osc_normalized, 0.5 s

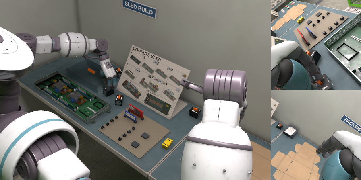R 429 -545 531, 0 0 -100, 100 0 0, 119, tips 21 -14 152, 30 130 154, 6 130 155. L 782 316 55, 0 3 -100, 15 99 3, 5, tips 21 -45 153, 33 -70 155, 8 -70 154. Base. Camera -206 -756 1133, 60 52 -60, 67 -75 2

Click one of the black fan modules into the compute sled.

[0.000, 0.000, 0.000, 0.000, 0.000, 0.000, -1.00, 0.000, 0.000, 0.000, 0.000, 0.000, 0.000, 0.000, 0.000, 0.000, -0.002, -0.001, 0.094, 0.000, 0.000, 0.000, 1.00, 0.000, 0.000, 0.000, 0.000, 0.000, 0.000, 0.000, 0.000, 0.000, 0.000, 0.000, 0.000]
